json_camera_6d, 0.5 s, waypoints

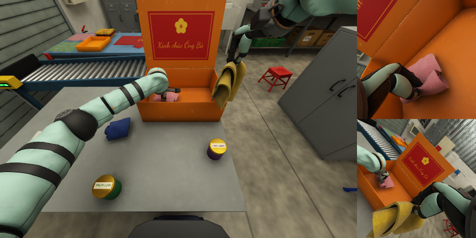R 153 -159 344, -8 59 80, -21 -80 57, 0, tips 8 33 103, 18 43 106, 4 48 107. L -77 -101 651, 1 67 75, 12 74 -66, 2, tips 2 -30 104, 17 -42 104, 3 -47 107. Base. Head 0 36. Camera 475, 0 -64 -77
{"right": {"position": [0.153, -0.159, 0.344], "rotation": [-0.975, 0.118, -0.189, -0.206, -0.796, 0.569], "gripper": 0.000, "thumb": [0.008, 0.033, 0.103], "index": [0.018, 0.043, 0.106], "middle": [0.004, 0.048, 0.107]}, "left": {"position": [-0.077, -0.101, 0.651], "rotation": [0.992, -0.097, 0.078, 0.124, 0.739, -0.662], "gripper": 0.002, "thumb": [0.002, -0.030, 0.104], "index": [0.017, -0.042, 0.104], "middle": [0.003, -0.047, 0.107]}, "base": [0.000, 0.000, 0.000], "head": [0.001, 0.621]}

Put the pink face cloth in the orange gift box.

{"right": {"position": [0.153, -0.159, 0.344], "rotation": [-0.975, 0.119, -0.189, -0.207, -0.795, 0.570], "gripper": 0.000, "thumb": [0.018, 0.070, 0.081], "index": [0.015, 0.017, 0.090], "middle": [0.004, 0.032, 0.097]}, "left": {"position": [-0.078, -0.102, 0.649], "rotation": [0.992, -0.096, 0.078, 0.124, 0.741, -0.660], "gripper": 0.035, "thumb": [0.013, -0.012, 0.105], "index": [0.017, -0.065, 0.106], "middle": [0.004, -0.066, 0.105]}, "base": [0.000, 0.000, 0.000], "head": [0.001, 0.621]}
